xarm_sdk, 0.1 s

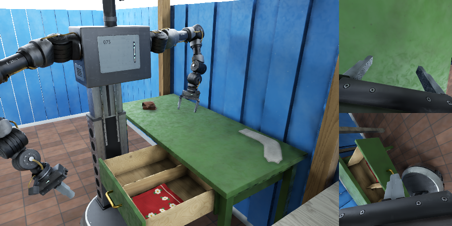R 403 -379 820, 23 54 -81, -32 -75 -58, 0. L 73 492 875, -3 -25 -97, -47 -85 24, 107. Base. Camera 1234 -535 1448, -74 56 -36, 60 80 0
right.set_servo_cartesian([403.1, -378.9, 820.4, -144.4, -0.1, -23.1])
right.set_gripper_position(0)
left.set_servo_cartesian([73.0, 492.3, 874.5, 166.3, -5.3, -27.6])
left.set_gripper_position(824)
base.move(0.0, 0.0, 0.0)

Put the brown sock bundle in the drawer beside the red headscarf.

right.set_servo_cartesian([403.3, -379.1, 820.4, -144.4, -0.1, -23.1])
right.set_gripper_position(2)
left.set_servo_cartesian([18.7, 499.6, 880.1, 172.5, -2.5, -26.7])
left.set_gripper_position(840)
